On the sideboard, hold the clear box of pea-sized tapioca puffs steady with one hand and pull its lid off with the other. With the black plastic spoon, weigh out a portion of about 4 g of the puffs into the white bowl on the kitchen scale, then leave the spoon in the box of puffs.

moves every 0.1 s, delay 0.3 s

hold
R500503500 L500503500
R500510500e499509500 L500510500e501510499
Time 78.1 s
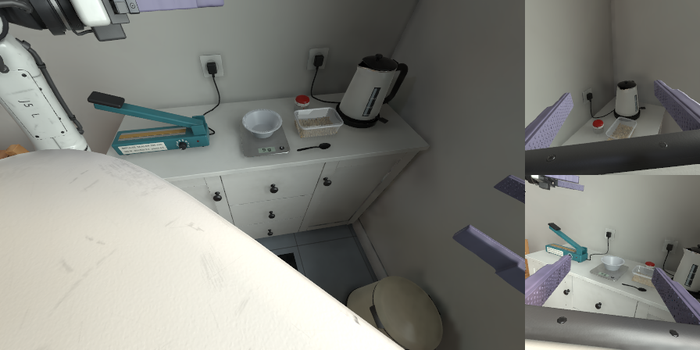C552 R573556280444507583583504556128e580603179 L474516355579507561561490422128e407585305

R500518500e500518500 L500517500e500518500
R500521500e501522500 L500521500e499521501
R500518500e502521501 L500518500e498518502
R500512500e502514501 L500512500e499512502
hold
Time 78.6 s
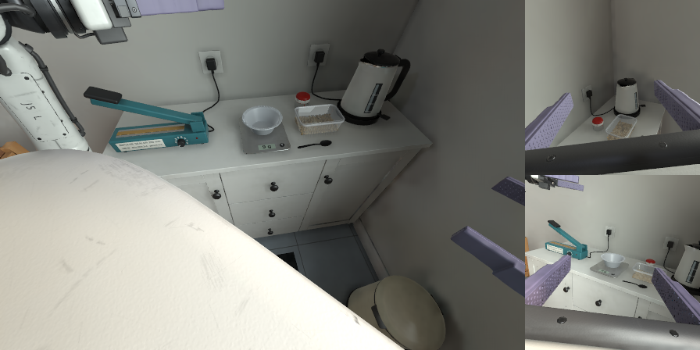C552 R573557280444507583583504556128e580604179 L474517355579507561561490422128e408585304

hold
hold
hold
hold
R498503507499501503500 L504507504499501502500
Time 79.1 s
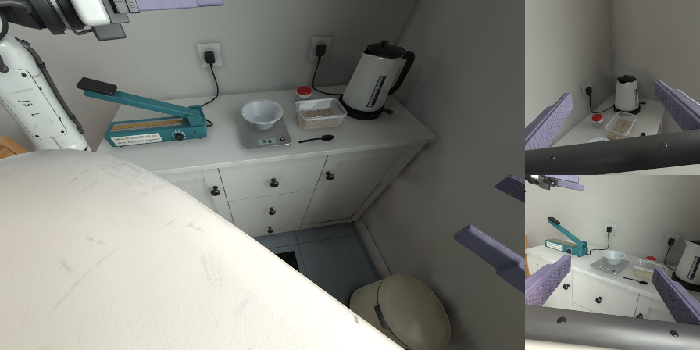C552 R573556280444507583583504556128e580603179 L474516355579507561561490422128e407585305

R495507515497503507500 L509516509499503504500
R493511524495504511500 L516526516498505507500
R491513530494505514500 L521534520497507509500
R491514533493506515500 L524539523497508510500
R491515534493506515500 L524540525497508510500
R491515534493506516500 L525541525497507511500
